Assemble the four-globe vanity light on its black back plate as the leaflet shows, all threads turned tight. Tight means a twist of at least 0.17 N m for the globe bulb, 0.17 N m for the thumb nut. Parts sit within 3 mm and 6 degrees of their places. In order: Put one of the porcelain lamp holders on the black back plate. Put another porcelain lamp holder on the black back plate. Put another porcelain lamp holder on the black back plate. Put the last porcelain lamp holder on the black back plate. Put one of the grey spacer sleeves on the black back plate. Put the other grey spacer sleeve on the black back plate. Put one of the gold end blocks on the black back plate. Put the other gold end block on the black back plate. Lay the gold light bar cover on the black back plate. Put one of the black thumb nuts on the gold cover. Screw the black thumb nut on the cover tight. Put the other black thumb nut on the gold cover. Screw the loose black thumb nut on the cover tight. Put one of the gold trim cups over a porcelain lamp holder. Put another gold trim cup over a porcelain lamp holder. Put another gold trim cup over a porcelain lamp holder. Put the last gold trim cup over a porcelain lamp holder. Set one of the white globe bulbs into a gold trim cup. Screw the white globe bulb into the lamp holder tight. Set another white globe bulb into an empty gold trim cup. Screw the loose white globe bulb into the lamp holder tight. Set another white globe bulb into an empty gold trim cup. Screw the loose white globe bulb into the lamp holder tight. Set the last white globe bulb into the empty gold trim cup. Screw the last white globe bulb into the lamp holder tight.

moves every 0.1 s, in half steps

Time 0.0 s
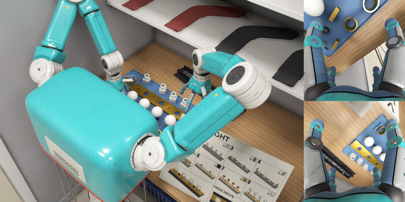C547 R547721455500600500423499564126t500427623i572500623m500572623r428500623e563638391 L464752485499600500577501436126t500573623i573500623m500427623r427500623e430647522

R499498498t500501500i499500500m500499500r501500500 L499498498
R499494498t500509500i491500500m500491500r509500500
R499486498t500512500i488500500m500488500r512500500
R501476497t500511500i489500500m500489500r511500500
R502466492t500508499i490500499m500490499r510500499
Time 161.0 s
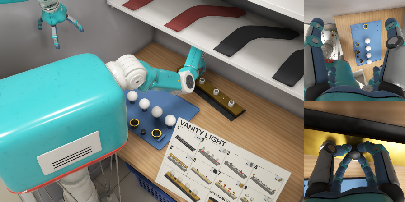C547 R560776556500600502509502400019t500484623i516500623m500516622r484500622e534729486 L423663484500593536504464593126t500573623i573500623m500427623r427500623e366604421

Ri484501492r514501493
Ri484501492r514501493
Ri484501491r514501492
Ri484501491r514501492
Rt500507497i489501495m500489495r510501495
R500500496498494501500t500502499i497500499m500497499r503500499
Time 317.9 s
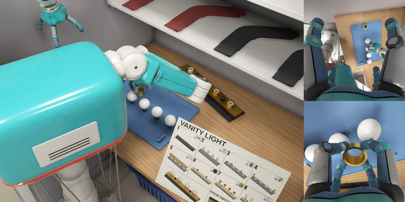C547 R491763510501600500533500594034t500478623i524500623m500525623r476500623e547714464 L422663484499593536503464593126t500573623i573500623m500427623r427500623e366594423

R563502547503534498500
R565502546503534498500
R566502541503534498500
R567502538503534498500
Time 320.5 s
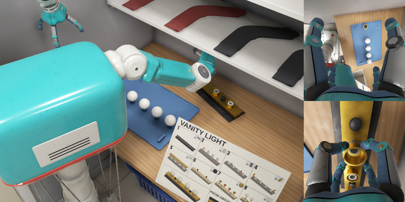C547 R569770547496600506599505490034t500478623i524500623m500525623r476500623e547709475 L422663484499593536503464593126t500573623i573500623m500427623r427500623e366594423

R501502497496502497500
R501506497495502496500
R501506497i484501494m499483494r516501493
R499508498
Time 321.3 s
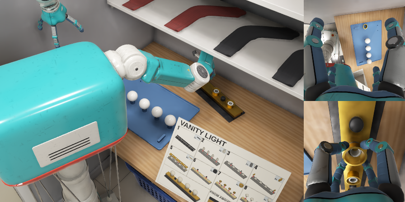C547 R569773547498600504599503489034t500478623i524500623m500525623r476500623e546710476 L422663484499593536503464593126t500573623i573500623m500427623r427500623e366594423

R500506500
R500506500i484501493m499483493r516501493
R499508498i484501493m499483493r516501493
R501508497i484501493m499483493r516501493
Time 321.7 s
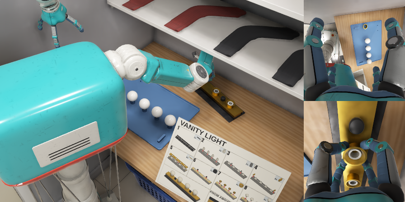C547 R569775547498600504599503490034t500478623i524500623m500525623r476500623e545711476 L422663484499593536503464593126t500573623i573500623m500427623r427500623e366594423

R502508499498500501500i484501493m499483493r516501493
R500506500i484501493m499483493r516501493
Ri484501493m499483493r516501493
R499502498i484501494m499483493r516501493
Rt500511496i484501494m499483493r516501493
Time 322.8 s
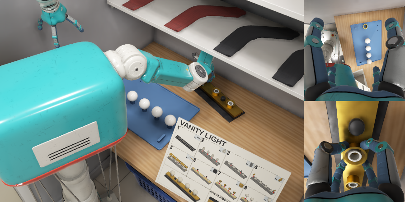C547 R569777547497600503599503489034t500478623i524500623m500525623r476500623e544711477 L422663484499593536503464593126t500573623i573500623m500427623r427500623e366594423

Ri484502493m499483493r516502493
Ri484502493m499483493r516502493
Ri484502493m499483493r516502493
Ri485502494m499484494r515502494
Rt500505498i493501497m499492497r508501497
Rt500499500i500500501m500500501r500500501
Rt500498500i501500500m500502500r498500500
Rt500497500i503500500m500503500r497500500
Rt500497499i504500499m500503499r496500499
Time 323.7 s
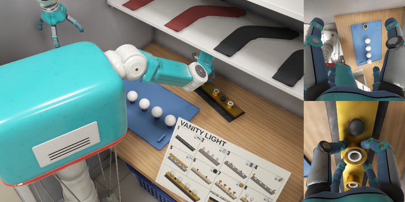C547 R569777547497600503599503489039t500475623i526500623m500528623r474500623e544711477 L422663484499593536503464593126t500573623i573500623m500427623r427500623e366594423

Rt500493500i507500500m500506500r493500500
Ri505500500m500504500r495500500
hold
Rt500498500
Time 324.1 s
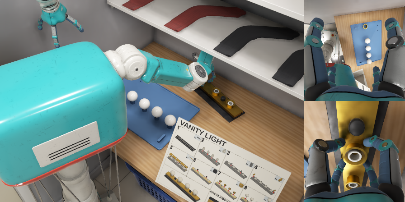C547 R569777547497600503599503489050t500469623i531500623m500532623r468500623e544711477 L422663484499593536503464593126t500573623i573500623m500427623r427500623e366594423

Ri501500500
R502488499
R502476499
R495466496500496500500
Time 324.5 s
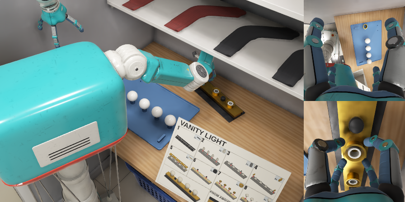C547 R569774547497600503599503490051t500468623i532500623m500532623r468500623e545710477 L422663484499593536503464593126t500573623i573500623m500427623r427500623e366594423

R485458494500492500500
R468466492501484502500
R450482491501474502500
R435494490501468502500
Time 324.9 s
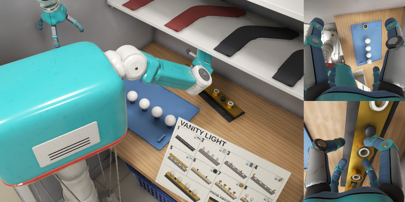C547 R560768545497600503600503505051t500468623i532500623m500532623r468500623e547710472 L422663484499593536503464593126t500573623i573500623m500427623r427500623e366594423

R428498490499466503500
R424500492500466504500
R424500494500464504500
R423500497500464504500
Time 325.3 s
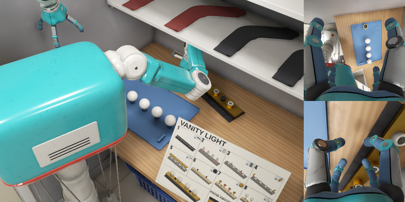C547 R543769543494600502595505532051t500468623i532500623m500532623r468500623e547713468 L422663484499593536503464593126t500573623i573500623m500427623r427500623e366594423

R424498499500466504500
R424500499500466504500
R422500500500464504500
R423500501500464504500
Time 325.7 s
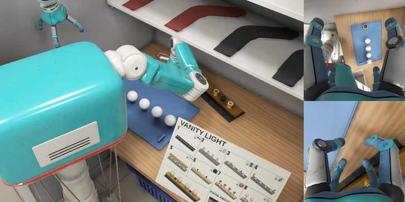C547 R527769542491600501583507556051t500468623i532500623m500532623r468500623e545715469 L422663484499593536503464593126t500573623i573500623m500427623r427500623e366594423

R423500501503464505500
R422500500503464505500
R422500500502466503500
R422498500504466503500
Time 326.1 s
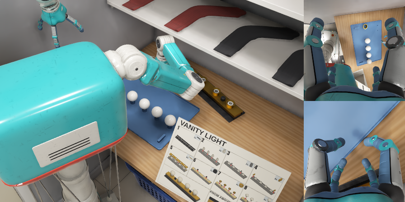C547 R509769542488599500565508576051t500468623i532500623m500532623r468500623e542718472 L422663484499593536503464593126t500573623i573500623m500427623r427500623e366594423

R423498497505464502500
R424500494505464502500
R424500494505466502500
R423500493505466502500
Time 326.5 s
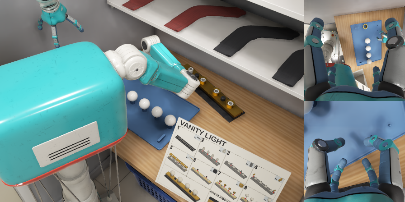C547 R493769541488599501542504590051t500468623i532500623m500532623r468500623e538720476 L422663484499593536503464593126t500573623i573500623m500427623r427500623e366594423

R423500493506464499500
R422498491505464497500
R423498490505466497500
R424500492503466496500
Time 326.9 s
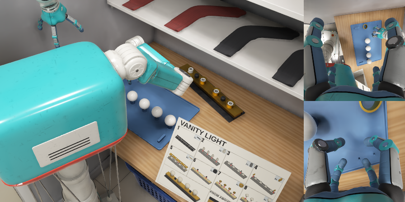C547 R476770538490599502517499599051t500468623i532500623m500532623r468500623e532722482 L422663484499593536503464593126t500573623i573500623m500427623r427500623e366594423

R424500492503466496500
R424498492503466496500
R431498490502468495500
R448500492502476495500
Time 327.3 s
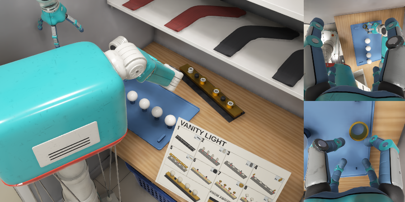C547 R460770537494600502492498600051t500468623i532500623m500532623r468500623e523724490 L422663484499593536503464593126t500573623i573500623m500427623r427500623e366594423

R466500496501484497500
R482498496
R495496498500498500500 L502498499
hold
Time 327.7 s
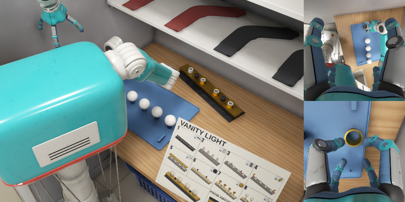C547 R457770536495600502487497599051t500468623i532500623m500532623r468500623e519725492 L422663484499593536503464593126t500573623i573500623m500427623r427500623e366594423

R502498499
hold
hold
R498510497501500502500t500499500i501500500m500501500r499500500
R496524493502500503500
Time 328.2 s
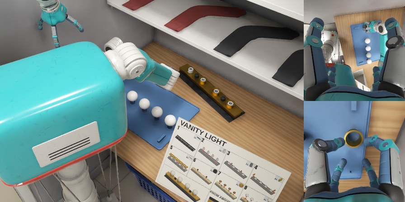C547 R457772536494600502487497599051t500468623i532500623m500532623r468500623e519725492 L422663484499593536503464593126t500573623i573500623m500427623r427500623e366594423

R493540488503500505500
R490546487501500506500
R495540491
R497530495
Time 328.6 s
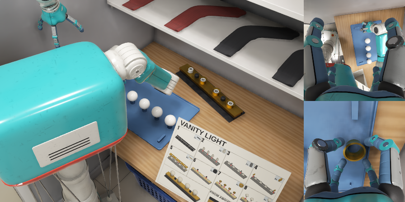C547 R455781534491600503487496599052t500467623i533500623m500533623r467500623e519728488 L422663484499593536503464593126t500573623i573500623m500427623r427500623e366594423

R501516497
hold
hold
R500496500
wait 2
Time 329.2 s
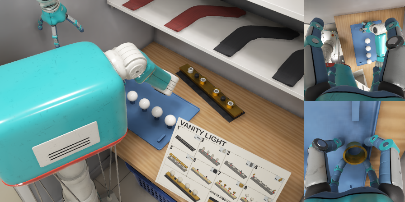C547 R455783534490600503487496599052t500467623i533500623m500533623r467500623e518729487 L422663484499593536503464593126t500573623i573500623m500427623r427500623e366594423

Rt500505500i495500500m500495500r505500500
hold
Rt500505500i495500500m500495500
Rt500505500i495500500m500495500r505500500
Rt500505500i495500500m500495500r504500500
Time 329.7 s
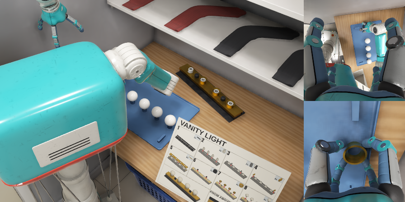C547 R455783534490600503487496599041t500473623i528500623m500528623r472500623e518729487 L422663484499593536503464593126t500573623i573500623m500427623r427500623e366594423

Rt500505500i495500500m500495500r504500500
Rt500499500i499500500m500499500r505500500
Rt500504498i494500498m500493498r506500498
Rt500509496i488500495m500487495r512500495
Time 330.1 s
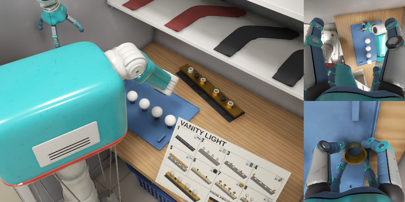C547 R455783534490600503487496599039t500474623i526500624m500526624r475500623e518729487 L422663484499593536503464593126t500573623i573500623m500427623r427500623e366594423

Rt500513495i482500492m500482492r516500493
R502492499
R502484499m500484493
R508478502502506499500i484500494
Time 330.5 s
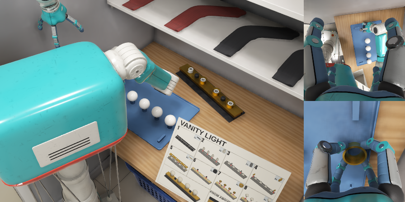C547 R455781534491600503487496599035t500476623i525500622m500525623r476500623e519728487 L422663484499593536503464593126t500573623i573500623m500427623r427500623e366594423

R519476505503514498500
R539480508503522498500
R555488513505528497500
R564490517506534494500
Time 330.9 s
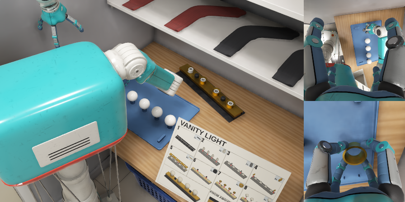C547 R463778536493599507502493600035t500476623i524500623m500525623r476500623e523727485 L422663484499593536503464593126t500573623i573500623m500427623r427500623e366594423

R567490518504536495500
R567490518505538497500
R569490517505538497500
R569490517503536498500
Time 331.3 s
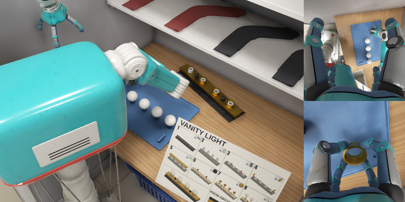C547 R478776541498599512530489595035t500476623i524500623m500525623r476500623e529725481 L422663484499593536503464593126t500573623i573500623m500427623r427500623e366594423

R569490517504536500500
R569490517504536500500
R567490518502536499500
R569490517503536501500
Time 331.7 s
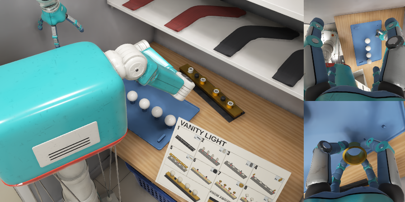C547 R492774545501599514555488583035t500476623i524500623m500525623r476500623e533724477 L422663484499593536503464593126t500573623i573500623m500427623r427500623e366594423

R567490518503536501500e517488490
R568492519501536502500
R566490520501536502500
R565490519504536503500
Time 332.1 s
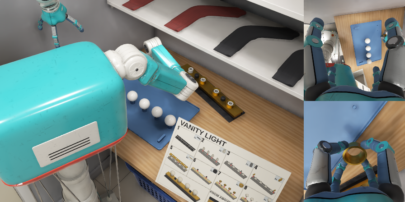C547 R507773549503599514576488564035t500476623i524500623m500525623r476500623e536721475 L422663484499593536503464593126t500573623i573500623m500427623r427500623e366594423

R566490520504536503500
R566492520502536503500
R565490523502536503500
R565490523501536502500
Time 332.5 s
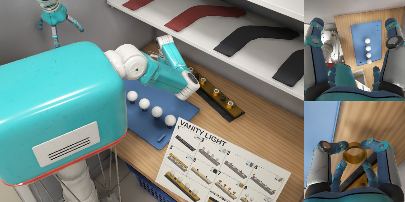C547 R522771555504599515591490541035t500476623i524500623m500525623r476500623e537720475 L423663484499593536503464593126t500573623i573500623m500427623r427500623e366594423

R565490523501536502500
R565490523502536503500
R565490523502536503500
R564490521500536504500
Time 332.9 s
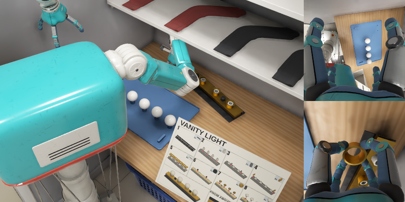C547 R536770560505599514599493515035t500476623i524500623m500525623r476500623e537718479 L422663484499593536503464593126t500573623i573500623m500427623r427500623e366594423

R565490523500536504500
R563492522499536503500
R559492520497534504500
R548496517499526503500
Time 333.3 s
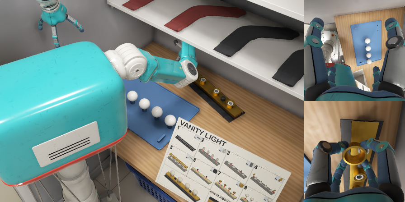C547 R550768565505599511599497488035t500476623i524500623m500525623r476500623e536714487 L422663484499593536503464593126t500573623i573500623m500427623r427500623e366594423

R532500512501518502500
R516502505500510500500
R507500501
R502498499500500500500
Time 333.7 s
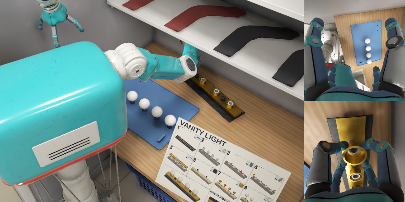C547 R555769567505599510598497479035t500476623i524500623m500525623r476500623e535712490 L422663484499593536503464593126t500573623i573500623m500427623r427500623e366594423

hold
hold
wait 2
R501502497497500502500
R503508496495502503500
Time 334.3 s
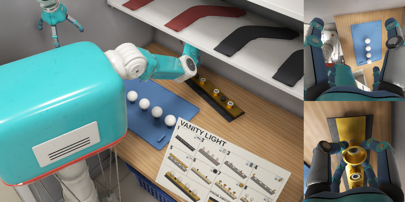C547 R555769567504599509598498479035t500476623i524500623m500525623r476500623e535712491 L422663484499593536503464593126t500573623i573500623m500427623r427500623e366594423

R501508497
R499508498
R501510497
R502510499
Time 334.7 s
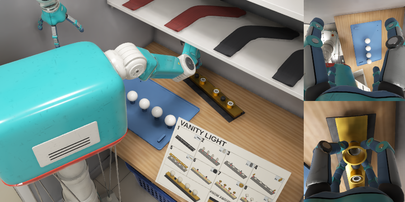C547 R555772567504600508598498478035t500476623i524500623m500525623r476500623e534712492 L422663484499593536503464593126t500573623i573500623m500427623r427500623e366594423

R500508500
R500508500
R499508498
R499508498
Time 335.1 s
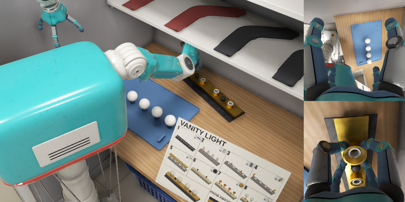C547 R555774567504600508598498478035t500476623i524500623m500525623r476500623e533713492 L422663484499593536503464593126t500573623i573500623m500427623r427500623e366594423

R499508498
R500508500
hold
hold
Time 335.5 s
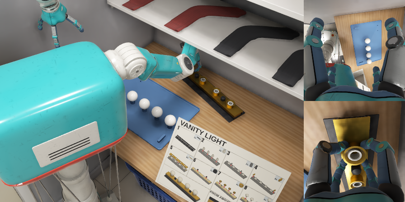C547 R555776567504600508598498478035t500476623i524500623m500525623r476500622e532713493 L422663484499593536503464593126t500573623i573500623m500427623r427500623e366594423

hold
Rt500509497i488499496m501487496r512499495
Rt500503499i495500499m500495499r505500499
Rt500499500i501500500m500501500r499500500
R502502499t500498500i502500500m500502500r498500500
Rt500497500i503500500m500503500r497500500
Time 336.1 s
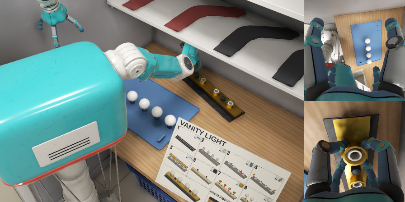C547 R555776567504600508598498478039t500474623i526500623m500527623r474500623e532713493 L422663484499593536503464593126t500573623i573500623m500427623r427500623e366594423

Rt500496500i504500500m500504500r496500500
Rt500494500i505500500m500505500r494500500
Rr493500501
Rr493500501
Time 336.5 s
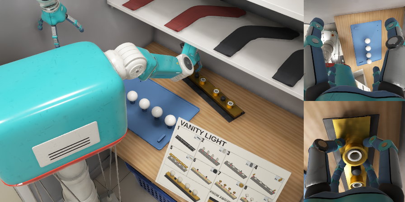C547 R555776567504600508598498478049t500469623i531500623m500531623r470500623e532713493 L422663484499593536503464593126t500573623i573500623m500427623r427500623e366594423

R499498498r494500501
R499496498i501500500
R500490500
R501480502500498500500r497500500
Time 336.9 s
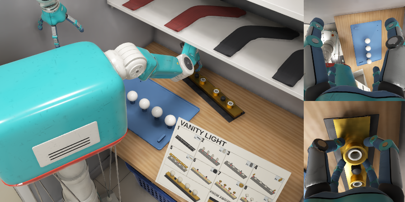C547 R555775567504600508598498478050t500468623i532500623m500532623r465500623e533713493 L422663484499593536503464593126t500573623i573500623m500427623r427500623e366594423

R500472500501492497500r501500500
R496472493502488495500r503500500
R486478478504480491500
R475486463505472488500
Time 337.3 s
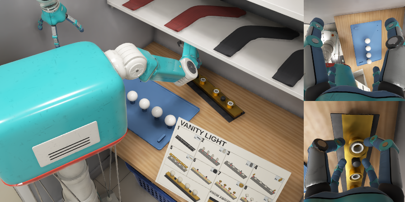C547 R552770564508599511599493491050t500468623i532500623m500532623r467500623e536714487 L422663484499593536503464593126t500573623i573500623m500427623r427500623e366594423

R466492455504468486500e531516432
R463492454502466487500
R462492457499466489500
R462492460498466492500
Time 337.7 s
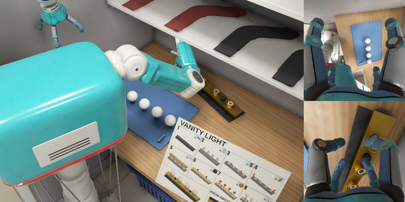C547 R544769554514598515597483516050t500468623i532500623m500532623r468500623e542716474 L422663484499593536503464593126t500573623i573500623m500427623r427500623e366594423

R461492458496466493500
R461492458495466496500
R462492460494466497500
R460492461492466498500
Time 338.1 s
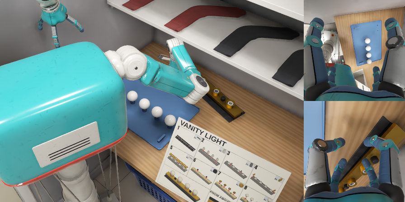C547 R536768545514598515589481541050t500468623i532500623m500532623r468500623e545716466 L423663484499593536503464593126t500573623i573500623m500427623r427500623e366594423

R462490460491466500500
R463492459491466500500
R465492458490466499500
R466492455488466500500
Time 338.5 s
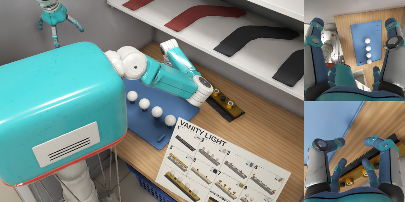C547 R528767535512599511575483564050t500468623i532500623m500532623r468500623e548714461 L422663484499593536503464593126t500573623i573500623m500427623r427500623e366594423

R469492453488468500500
R470492450488466500500
R475492450490466499500
R478492448490466499500
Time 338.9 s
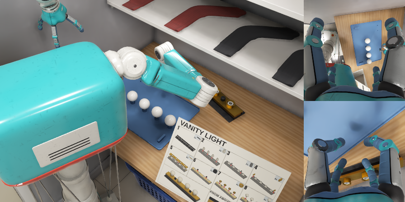C547 R522766524511599507556488582050t500468623i532500623m500532623r468500623e551710457 L422663484499593536503464593126t500573623i573500623m500427623r427500623e366594423

R480492447489466497500
R482492446489466497500
R484494447488466500500
R484494447488466502500
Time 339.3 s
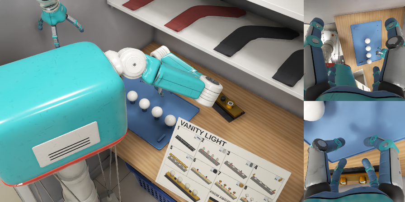C547 R518765512511599501532495595050t500468623i532500623m500532623r468500623e555705452 L422663484499593536503464593126t500573623i573500623m500427623r427500623e366594423

R484492447489468504500
R486492446489468504500e517468481
R486492446490466506500
R486492446490466508500
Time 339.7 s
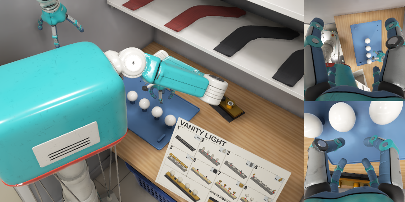C547 R515764500508600496507503600050t500468623i532500623m500532623r468500623e558699448 L422663484499593536503464593126t500573623i573500623m500427623r427500623e366594423

R487494448489468509500
R488494454490472508500
R491494466492480507500
R495496478496486505500
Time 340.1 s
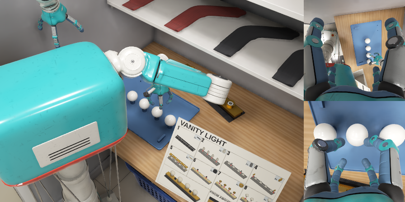C547 R512763491504599491488510599050t500468623i532500623m500532623r468500623e560694444 L422663484499593536503464593126t500573623i573500623m500427623r427500623e366594423

R497498490
hold
R500498500498500501500
hold
